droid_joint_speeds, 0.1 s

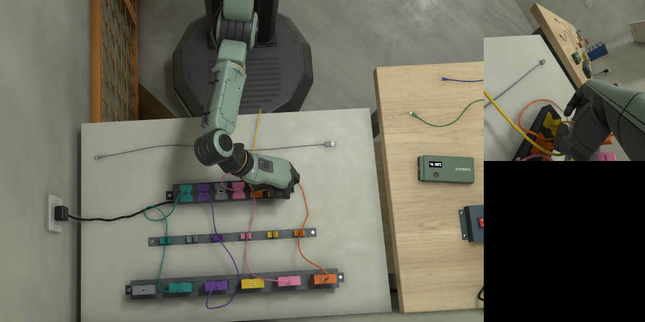R joints 12 16 95 47 -95 -97, 623 45 906, 39 9 -92, 0 99 10, 8, tips 22 37 129, 24 76 130, 8 52 90, -14 48 79. Torso joints 687. Base. Camera 818 -55 2269, -20 1 -98, 5 100 0

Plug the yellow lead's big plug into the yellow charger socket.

[0.01, 0.02, -0.05, 0.00, 0.01, -0.03, 0.98, 0.000, 0.000, 0.000, 0.005, -0.011, 0.001, 0.000, 0.000, 0.000, 0.000, 0.000, 0.000, 0.000, 0.000, 0.000, 0.00]
